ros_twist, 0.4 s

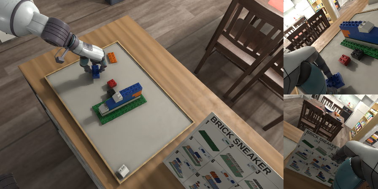R 671 -452 365, 0 0 -100, 100 0 0, 119, tips 21 -14 152, 30 130 154, 6 130 155. L 744 233 48, 3 -2 -100, -93 37 -4, 11, tips 21 -36 153, 23 -81 154, 9 -54 87. Base. Camera 505 -319 848, 37 36 -85, 82 -56 12

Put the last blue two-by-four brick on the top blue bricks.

right_twist: {linear: {x: 0.000, y: 0.000, z: 0.000}, angular: {x: 0.00, y: 0.00, z: 0.00}}
right_gripper: {position: 0.119}
right_thumb: {thumb_x: 0.000, thumb_y: 0.000, thumb_z: 0.000}
right_index: {index_x: 0.000, index_y: 0.000, index_z: 0.000}
right_middle: {middle_x: 0.000, middle_y: 0.000, middle_z: 0.000}
left_twist: {linear: {x: 0.066, y: -0.161, z: 0.106}, angular: {x: 0.00, y: -0.01, z: -0.99}}
left_gripper: {position: 0.000}
left_thumb: {thumb_x: 0.000, thumb_y: 0.000, thumb_z: 0.000}
left_index: {index_x: 0.000, index_y: 0.000, index_z: 0.000}
left_middle: {middle_x: 0.000, middle_y: 0.000, middle_z: -0.009}
cmd_vel: {linear: {x: 0.000, y: 0.000}, angular: {z: 0.000}}
